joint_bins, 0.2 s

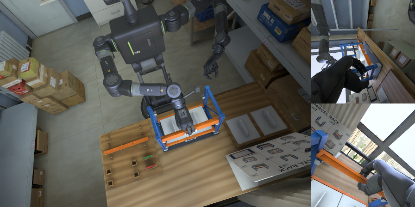R joints 93 -2 -95 67 43 -71 80, 624 96 237, 27 1 -96, 96 -2 27, 18, tips 15 31 124, 24 63 125, 6 64 125, -10 43 56, -22 42 51. L joints 86 110 -106 128 132 -27 -127, 338 359 172, 77 0 -64, 0 100 0, 24, tips 15 -27 125, 23 -66 126, 6 -66 126, -10 -40 66, -22 -39 59. Torso joints 365. Base. Camera 869 12 1069, -47 -4 -88, 27 94 -19

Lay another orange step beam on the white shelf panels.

126 128 127 128 127 130 128 8 128 128 128 128 128 128 128 128 128 128 128 128 128 128 128 128 128 128 128 128 128 128 64 128 128 128 128 128 128 128 128 128 128 128 128 128 128 128 128 128 128 128
